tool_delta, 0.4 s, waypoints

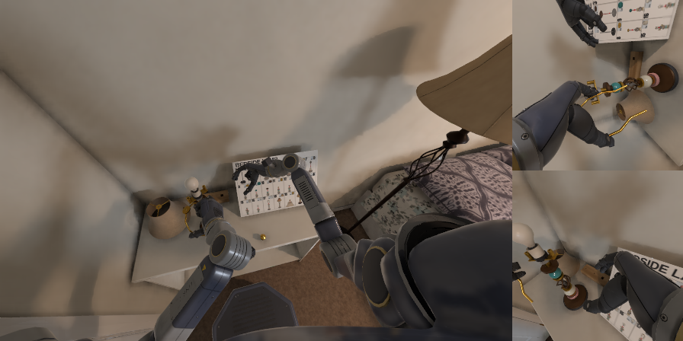R -63 576 401, -59 71 -39, -55 0 84, 70, tips 16 4 125, 24 89 126, 7 89 126, -10 41 66, -22 39 59. L -185 526 233, -77 63 11, -15 -1 -99, 92, tips 16 7 124, 24 -101 126, 6 -97 125, -10 -42 56, -22 -42 51. Base. Camera 842, 0 77 64, 100 0 0

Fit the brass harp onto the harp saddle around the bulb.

R500500500500500500499t500499500i500500500r500500500l500500500 L469476468523480516485t500486503i500504501m500505501r499499499l501501500 B500500500
